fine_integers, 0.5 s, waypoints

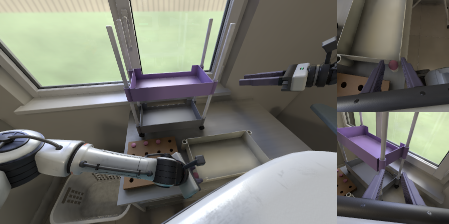R 399 -511 1143, 85 31 -42, 34 -94 1, 44. L 240 -211 842, -1 -54 -84, -100 2 0, 44. Base. Head -25 44. Camera 144 -35 1373, 65 -31 -69, -42 -91 0
39924,-51096,114285,-24696,-4453,-15761,4444,23967,-21084,84154,18767,-19103,5514,4405,0,0,0,-4383,7669

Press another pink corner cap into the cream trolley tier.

41509,-41834,109924,-26323,-12972,-14350,4444,24793,-16589,89896,20203,-18144,5087,4405,-39,-10,1,-4390,7667
